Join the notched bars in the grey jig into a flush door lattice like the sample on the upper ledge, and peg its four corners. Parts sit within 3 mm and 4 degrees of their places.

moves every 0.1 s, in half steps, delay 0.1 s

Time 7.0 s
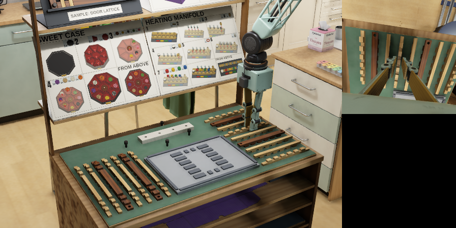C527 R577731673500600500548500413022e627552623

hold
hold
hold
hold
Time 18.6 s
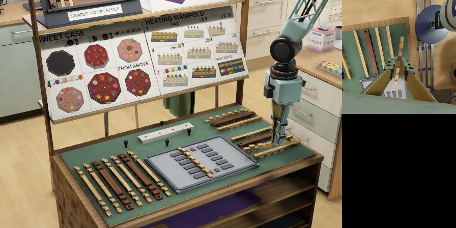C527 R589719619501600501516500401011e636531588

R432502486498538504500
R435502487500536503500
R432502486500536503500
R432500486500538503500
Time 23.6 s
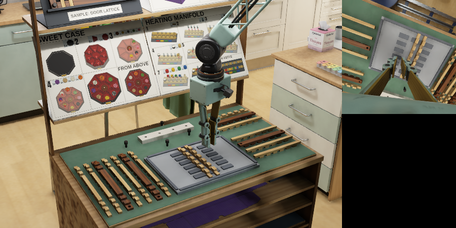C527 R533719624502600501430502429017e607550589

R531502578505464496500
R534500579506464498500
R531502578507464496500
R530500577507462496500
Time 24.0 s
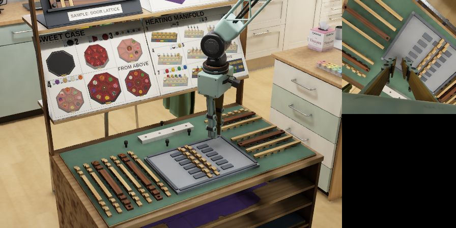C527 R540719640502600504451505413022e610550597

R528500578507462496500
R531500578506464498500
R531498578507464499500
R529498580507464499500
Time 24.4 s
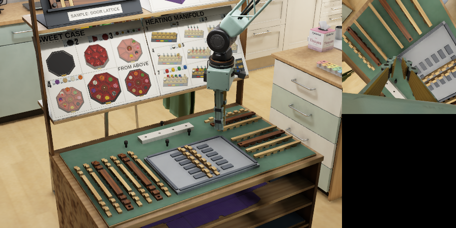C527 R546719657502600508477508403022e614551605

R530498577507462499500
R531500578507462499500
R531500578507464499500
R528500578508464501500
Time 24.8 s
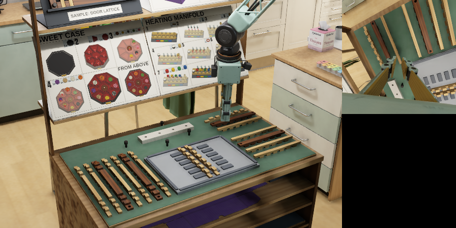C527 R552719674499599511505511401022e619551613

R530500577508464501500
R531498578507464502500
R531500578506464501500
R530504577506464501500
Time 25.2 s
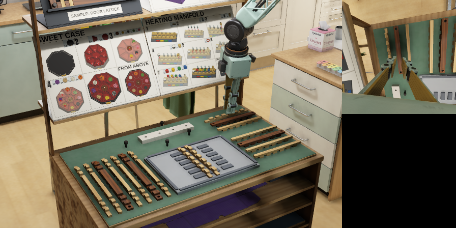C527 R559719690495599513532514406022e624552621

R525510571507468502500
R515522550506480501500
R506528526504490502500
R500520510
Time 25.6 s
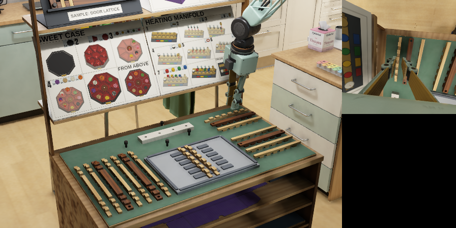C527 R562723701492599514547516413022e626556628

R500510503503500500500
hold
R499502498
hold
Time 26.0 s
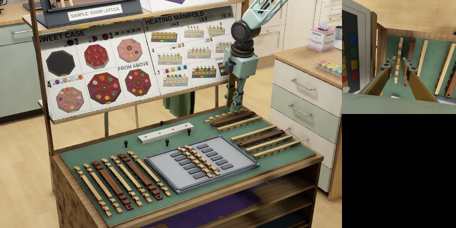C527 R562724701492599515547517413022e626556628

hold
hold
R497520503
R497538505
R497542505500498500500
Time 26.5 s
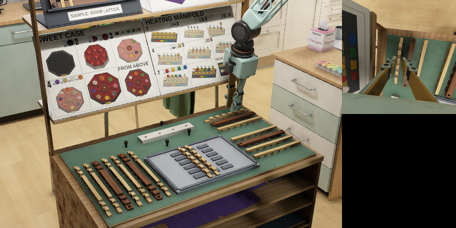C527 R562726702492599515547517413022e624559630

R498524504
R498510501
hold
hold
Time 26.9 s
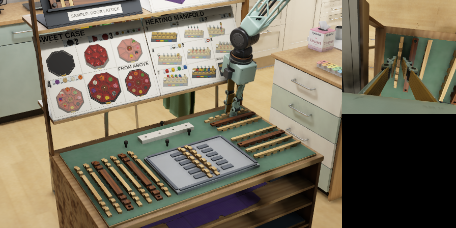C527 R561732702492599515548517414022e623561632

R500498500500500500478
hold
R500500500
hold
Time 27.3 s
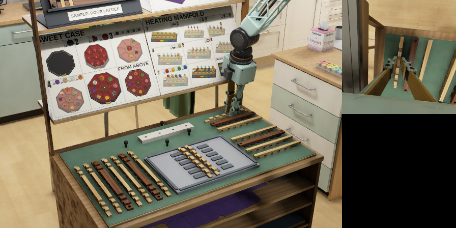C527 R561731702492599515548517414011e623561632

hold
hold
R504462492500502500500
R503426479500504500500
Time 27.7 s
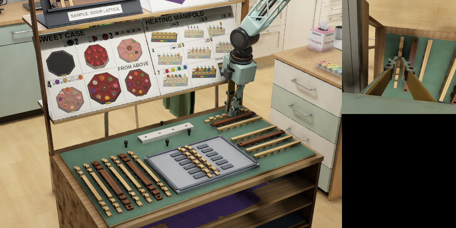C527 R562731702492599515548517414011e624559630

R496426454499516498500
R482464434495530497500
R474492425495538497500
R475496422495538497500
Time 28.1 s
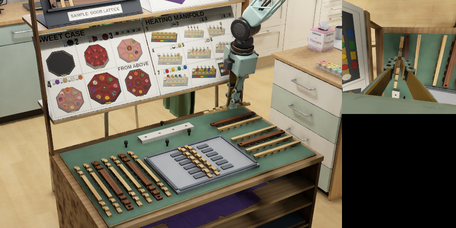C527 R560719692494599515534516407011e624552620

R475502422495538497500
R475502422493538498500
R475500422493538501500
R475500422493538501500
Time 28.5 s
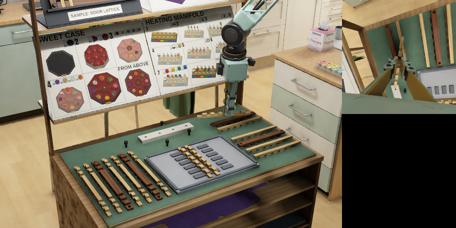C527 R554719675499599514506514401011e619550611

R475502422493538501500
R473502424493538501500
R476502424493538501500
R475502422493536501500
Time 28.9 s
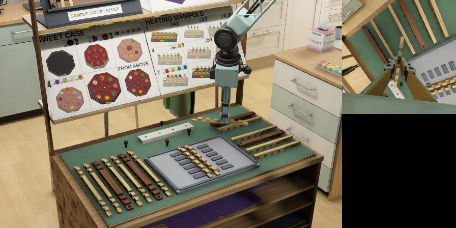C527 R549719659502599511478511403011e615550604

R475502422493536501500
R473502424493538504500
R474500425493538504500
R476500424493538504500
